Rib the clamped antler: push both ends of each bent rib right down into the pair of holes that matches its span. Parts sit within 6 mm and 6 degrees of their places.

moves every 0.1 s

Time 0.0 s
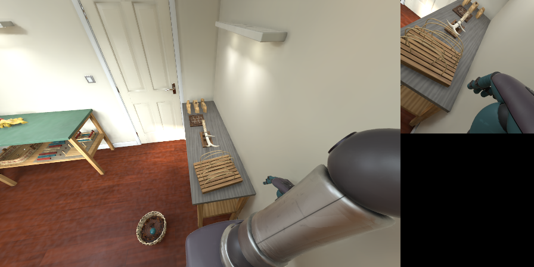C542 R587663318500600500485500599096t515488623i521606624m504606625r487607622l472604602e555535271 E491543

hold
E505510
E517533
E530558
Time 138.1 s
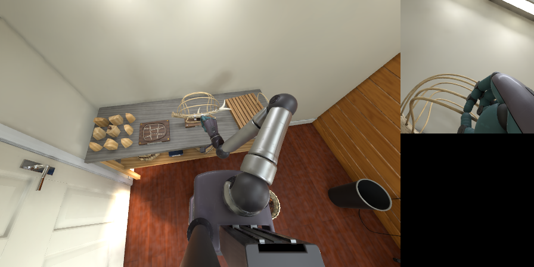C560 R503670370458547577488413547000t518536607i520551608m506544567r490542560l478540554e581601337 E500560

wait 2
R500499500
R499499501
R498501503
R498504505
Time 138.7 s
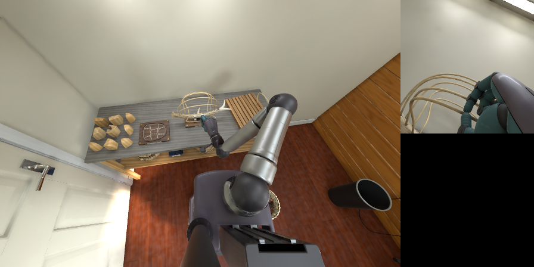C560 R503670371458547577488413547000t518536607i520551608m506544567r490542560l478540554e581601337 E500560

R499506506
R499507506
R500507506
R500506505
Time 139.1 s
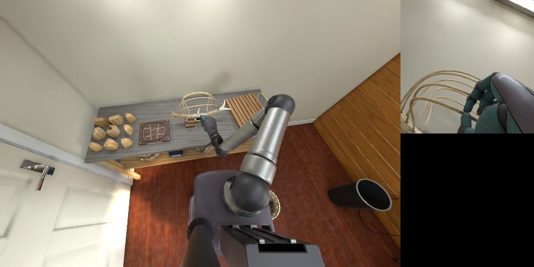C560 R502672373458547577488413547000t518536607i520551608m506544567r490542560l478540554e580603338 E500560

R500504503
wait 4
Ri500499499r500500501
Rt500501500i500499500r500500501
Rt500499500i500501500r500500499
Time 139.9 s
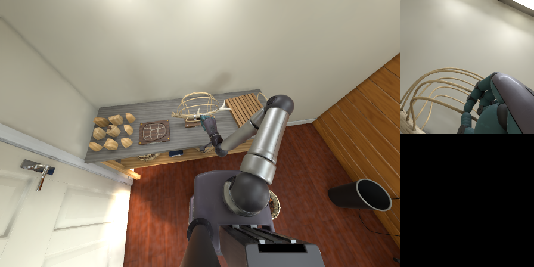C560 R502673374458547577488413547000t518537606i520552608m506544567r490542560l478540554e580603338 E500560

Rt500496500i500503500r500500499
Rt500494501i500505500
Rt500492501i499511500m500499503r500500502l500500502
R500499499t500496500m500499505l501499504
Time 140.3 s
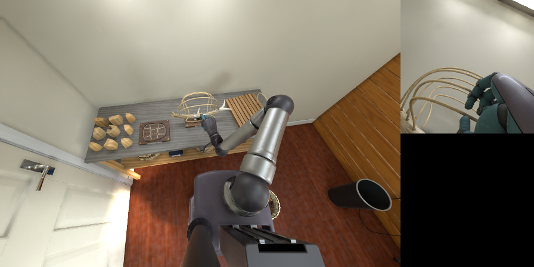C560 R502673374458547577488413547007t518530607i519560608m506544569r490542561l478540555e580604338 E500560

Rt500499499i499506500m500500505
R501498498i499502500m500500504r500500502l501499503
R506492493500501501500r500500502l500500502
R513485489499502501500r500500502
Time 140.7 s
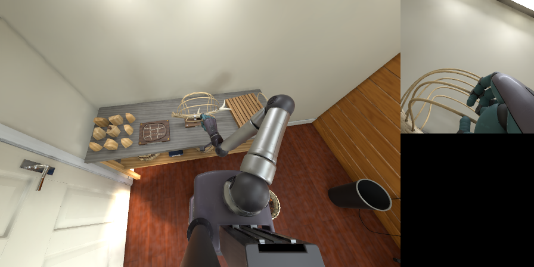C560 R503672373458547578489413547008t518530606i518564608m506543574r490542563l479539559e581603338 E500560

R529479492496506503500r500500502l500500501
R543477498492510504500e531468473
R554478506490513506500r500499501
R557480510488515507500r500499501
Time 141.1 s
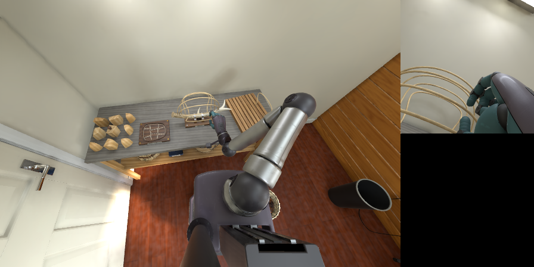C560 R518665373465552577500417556008t518530606i518564608m506543574r490541565l479539560e590593330 E500560

R556483513488516508500
R553485515487517508500r500499501
R550487516487517508500
R548489517487517507500
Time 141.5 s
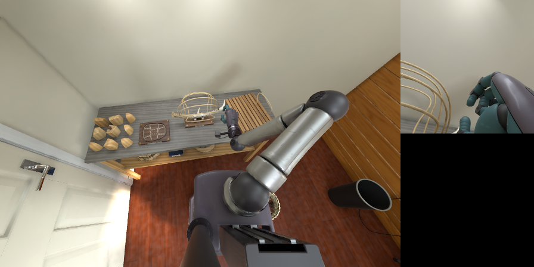C560 R537660379474562574520428566008t518530606i518564608m506543574r490540566l479539560e597579317 E500560

R546491518487517507500
R545493519488517507500
R544493520488517508500
R543495520487517508500e495474479
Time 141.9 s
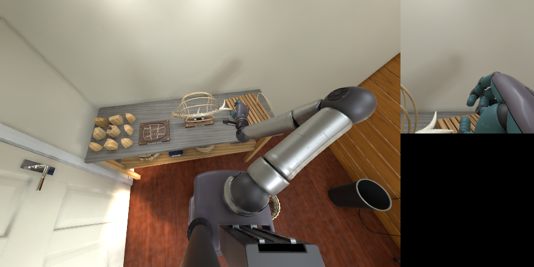C560 R554659386483571569540441570008t518530606i518564608m506543574r490540566l479539560e597568308 E500560

R543495521487517507500
R542496521487516507500
R541496522487516507500
R541497522487517507500
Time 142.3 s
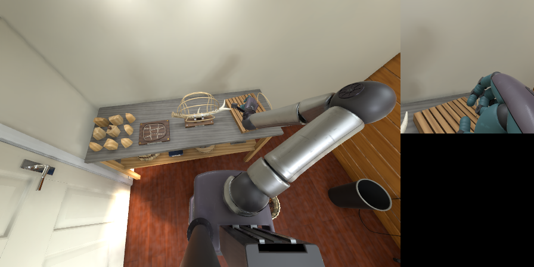C560 R569658393489580559559457569008t518530606i518564608m506543574r490540566l479539560e594559303 E500560

R542498523487517507500
R542499524487517507500
R543500524487517507500e481490509
R544501524487517507500
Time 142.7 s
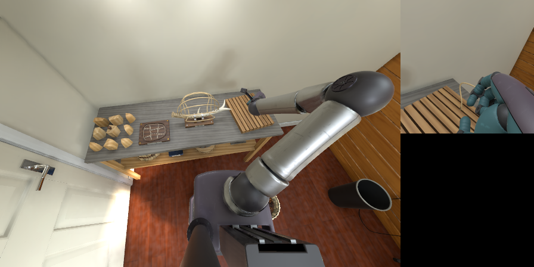C560 R584658402492587548575474560008t518530606i518564608m506543574r490540566l479539560e587554304 E500560

R546503525487517508500
R547505527487517508500
R548508529488517507500e487514527
R549511529488516507500e503527527
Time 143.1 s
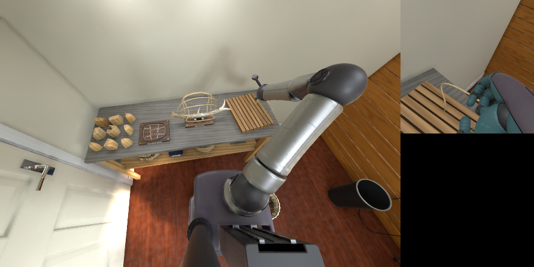C560 R601661411492593536588489547008t518530606i518564608m506543574r490540566l479539560e580555312 E500560

R549517528488515507500e518539525
R547520526489514507500e524546523
R538520521491511505500
R528516515494508503500
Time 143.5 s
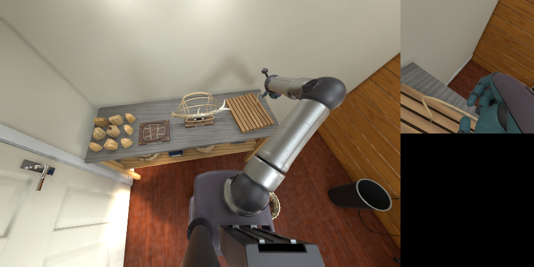C560 R616668420490596525594502533008t518530606i518564608m506543574r490540566l479539560e587570320 E500560

R515509507
R506504502499502500500
R501500500
hold
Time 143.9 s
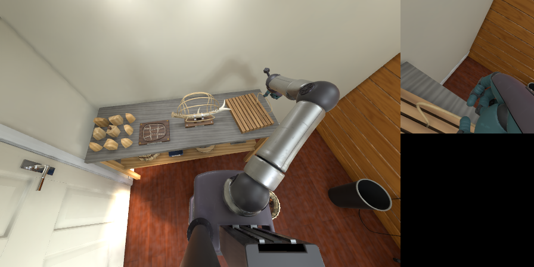C560 R619670421490597523595503530008t518530606i518564608m506543574r490540566l479539560e589575322 E500560

hold
hold
hold
R499499498
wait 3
R498507497501500501500
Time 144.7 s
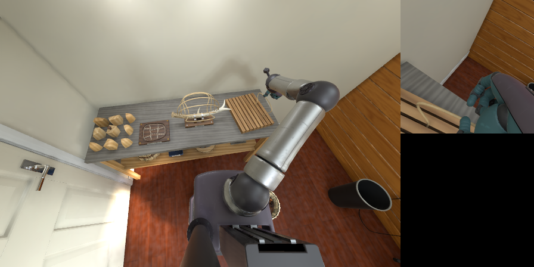C560 R619670421490597523595503530008t518530606i518564608m506543574r490540566l479539560e588575322 E500560

R497515496
R497521496
R496519497
R497512498
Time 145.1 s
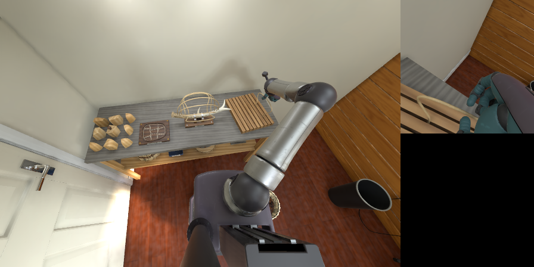C560 R618676420489596524595503530008t518530606i518564608m506543574r490540566l479539560e589577323 E500560

R498505498
hold
hold
Rt500505500i500495500
hold
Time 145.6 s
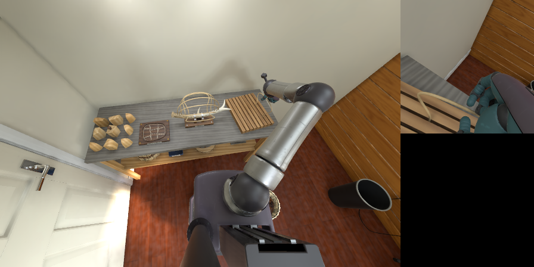C560 R618677420489596524595503530007t518531606i518563608m506543574r490540566l479539560e589578324 E500560

Ri501495500
Ri501495500
Rt500501500i501495500
Rt500501500i500495500
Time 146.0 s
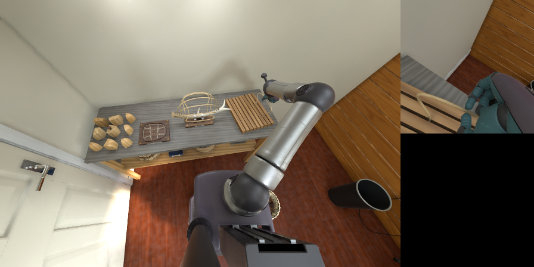C560 R618677420489596524595503530000t518535606i519556608m506543574r490540566l479539560e589578324 E500560

Rt500502500i500495500
Rt500503500
R500498499t500503500
R500491499t500500499i501498498
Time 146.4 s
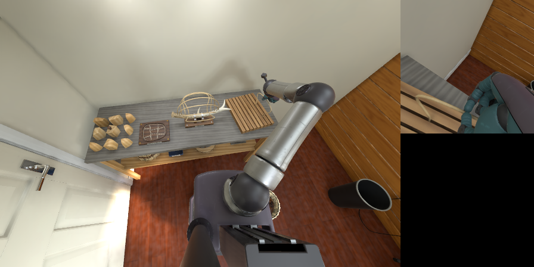C560 R618677420489596524595503530000t518537607i519553609m506543574r490540566l479539560e589577324 E500560

R500483499t500502498i501496497m500500498r500501498l500500498
R500476499m500500497r500500497l501500497
R500474499t500504498i500496498m500500497r500500497
R500475499t500502499i500497499m500500497r500500497l501501497
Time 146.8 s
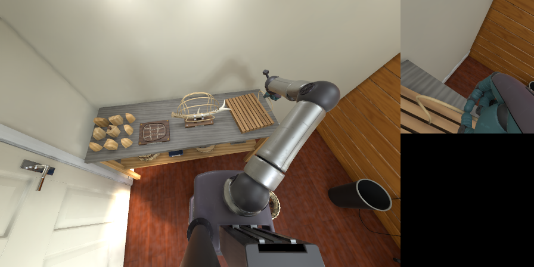C560 R618671420489596524595503530000t518537606i519552608m506543571r490540563l479539557e589574321 E500560

R500478499m500500497r500500497
R500485499r500501498
Rl500500499
hold
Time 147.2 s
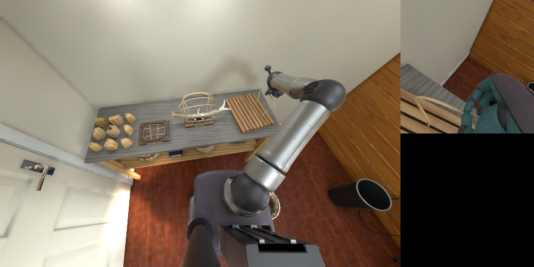C560 R618665420489596524595503530000t518536606i519551608m506543568r490541561l479540555e589572320 E500560

hold
R493494489502498499500
R485489479505495497500
R474485466509491495500
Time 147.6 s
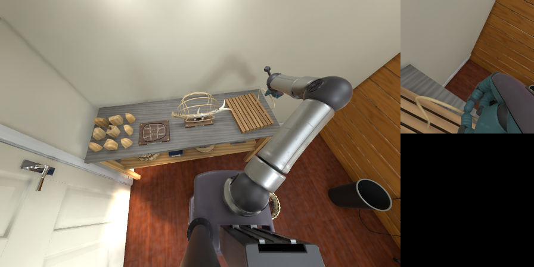C560 R615663416490596527594500533000t518536606i519551608m506543568r490541561l479540555e587568317 E500560

R467485459511489493500
R465489458511488494500
R467493460510488494500
R469497463510488495500e512486470
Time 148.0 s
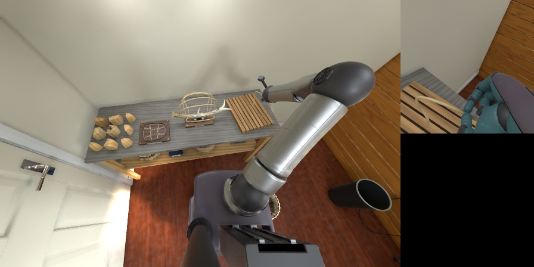C560 R604659403493592538588487546000t518536606i519551608m506543568r490541561l479540555e579552309 E500560

R468498464511486494500e528497466
R466498465513485493500e536505466
R464500465514484492500t501503499r500501499
R463503467515484492500t501504498i501497498m500501499
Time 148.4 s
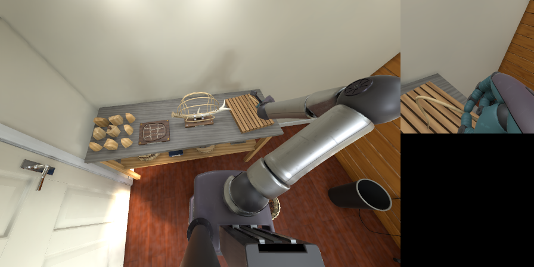C560 R593659391494586550577472557000t518536606i519552608m506543568r490541560l479540555e589552298 E500560

R464506469515484492500m500501498r500501498l500501499
R464509471515484492500t500505498i501496497m500500497r499501498l500501498
R465512473515484492500m500500497r499501497
R464515475515484492500m500500497l500501498
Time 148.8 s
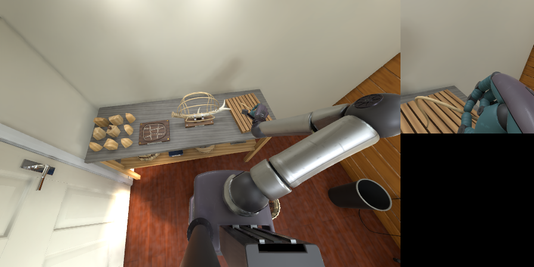C560 R580662382491577563562455564000t518537606i519552608m507544565r490543558l478541553e600561295 E500560

R464517477514484492500m500501498r500501498e529546509
R463518479514484492500
R463518481514484492500
R461518482514484492500e519555514
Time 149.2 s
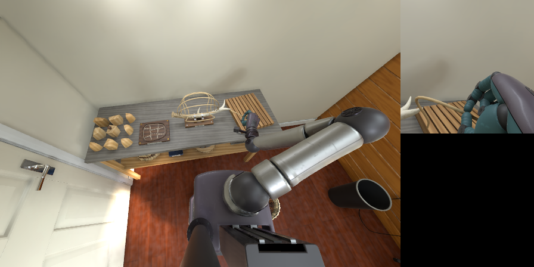C560 R567668375485567573544438566000t518537606i519552608m507545563r490543557l478542552e609577299 E500560

R460517483514484492500e514554515
R459516484514484492500e507553518
R457515484515484492500
R455515485514484492500t501504498
